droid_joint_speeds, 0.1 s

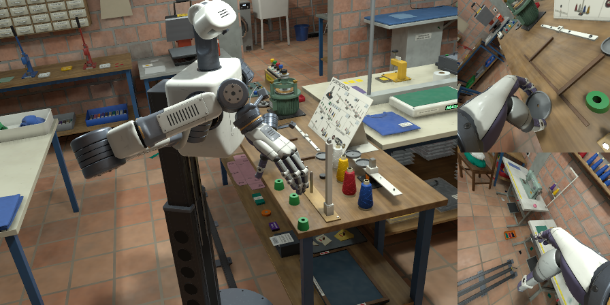R joints 65 110 -39 135 -92 79 -132, 359 -420 475, 0 -1 -100, 96 -29 0, 96, tips 15 -12 123, 21 106 124, 4 106 125, -13 107 122, -28 104 102. L joints -50 15 26 131 -7 -94 102, 120 483 75, 0 0 -100, 36 -93 0, 64, tips 15 -6 124, 24 -85 126, 6 -86 125, -10 -42 56, -22 -41 51. Torso joints 830. Base. Camera 549 -1262 976, -31 84 -44, 95 30 -10

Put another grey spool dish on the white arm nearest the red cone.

[-0.01, 0.01, -0.04, 0.01, -0.03, -0.04, 0.01, 0.00, 0.000, 0.000, 0.000, 0.000, 0.000, 0.000, 0.000, 0.000, 0.000, 0.000, 0.000, 0.000, 0.000, 0.000, 0.000, -0.18, 0.27, 0.08, 0.35, 0.23, 0.10, -0.39, 0.48, 0.000, 0.000, 0.000, 0.000, 0.000, 0.000, 0.000, 0.000, 0.000, 0.000, 0.000, 0.000, 0.000, 0.000, 0.000, 0.012, 0.000, 0.000, 0.00]
